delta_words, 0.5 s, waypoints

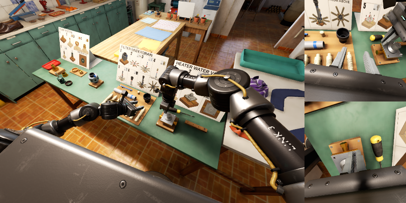R 88 621 410, 0 100 0, 47 0 88, 8. L -82 573 421, 58 57 58, 71 0 -70, 46. Base. Camera 703, 0 79 62, 100 0 0

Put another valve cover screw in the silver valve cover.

R right 0 tipaway 0 open 15 L right 0 B500500500
